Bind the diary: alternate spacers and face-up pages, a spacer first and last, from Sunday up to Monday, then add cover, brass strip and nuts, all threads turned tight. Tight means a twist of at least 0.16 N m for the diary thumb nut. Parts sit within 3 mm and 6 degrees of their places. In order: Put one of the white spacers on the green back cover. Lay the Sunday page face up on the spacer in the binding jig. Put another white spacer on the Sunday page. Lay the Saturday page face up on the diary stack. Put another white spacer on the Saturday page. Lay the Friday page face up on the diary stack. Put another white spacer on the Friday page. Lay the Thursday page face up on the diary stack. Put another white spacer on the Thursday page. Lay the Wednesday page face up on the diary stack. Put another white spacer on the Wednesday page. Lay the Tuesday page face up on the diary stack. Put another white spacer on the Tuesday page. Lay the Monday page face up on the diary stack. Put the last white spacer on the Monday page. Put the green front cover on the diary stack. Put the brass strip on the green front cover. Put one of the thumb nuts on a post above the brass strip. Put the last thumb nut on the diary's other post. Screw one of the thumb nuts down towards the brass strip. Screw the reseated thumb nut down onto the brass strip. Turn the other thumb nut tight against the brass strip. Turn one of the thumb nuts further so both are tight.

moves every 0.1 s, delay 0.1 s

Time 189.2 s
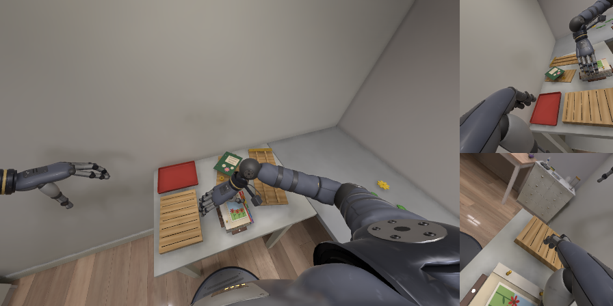C547 R495650314500600496405499469096t515464606i521630607m504630608r487631604l469625583e592606303 L393603309523597508436521426096t515512623i521394624m504394625r487393622l472396602e365563211

Re500509504 Le500511500
R500501500e500508503 Le500509501
Re500506502
L500501500
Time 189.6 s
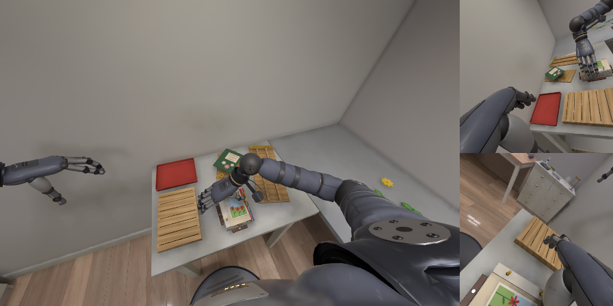C547 R495644314500600496405499469096t515464606i521630607m504630608r487631604l469625583e592604304 L393597309523597508436521426096t515512623i521394624m504394625r487393622l472396602e365562211

hold
hold
hold
R501501508500502500500t500505504i500493506m500494505r500494505l502496505
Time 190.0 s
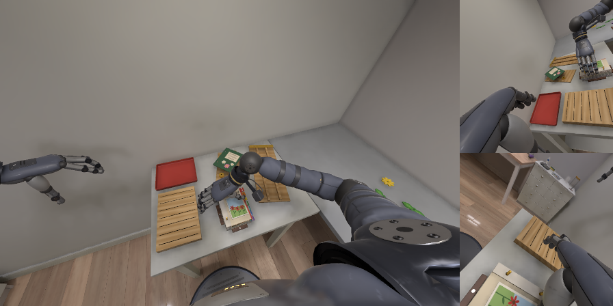C547 R495643314501600496405499469096t515464606i521630607m504630608r487631604l469625583e592604305 L393597309523597508436521426096t515512623i521394624m504394625r487393622l472396602e365562211

R501500518501506500500t500512509i500486510m500488510r500488510l503490511
R502500531501510500500t500511509i500486511m500488510r500489509
R502500540501513500500t500508506i500494504m500493505l501495505
R503500547501515500500t500506503i500496502m500495503r500495503l500496504
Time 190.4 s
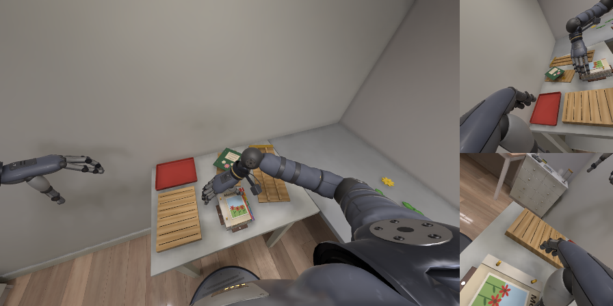C547 R496643324500600497402500479096t515474615i521617618m504619618r487619614l472616593e592603305 L393597309523597508436521426096t515512623i521394624m504394625r487393622l472396602e365562211

R503500550502517500500t500500501i500497501m500499500r500497502
R503501552502517500500t500495496i500496502m500499500
R503501552502517500500t500497498i500500501m500499501
R503501552501518500500t500503502i500501500
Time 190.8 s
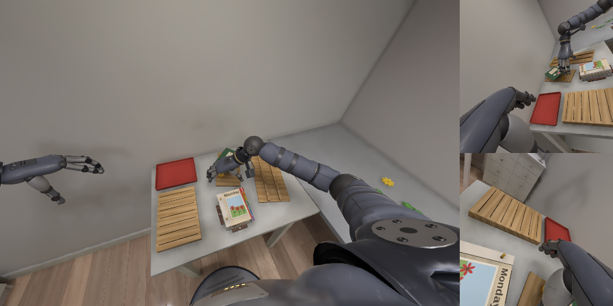C547 R497643345500600499400500503096t515474615i521613620m504616619r487616616l472613596e590602308 L393597309523597508436521426096t515512623i521394624m504394625r487393622l472396602e365562211

R503503551500518500500t500504503i500500499m501500500
R503504551500518500500t500501501i500500499m500500501
R503504551500518500500t500502500i500501500m500501500
R503504549500518500500t500504501i500499501m500499500
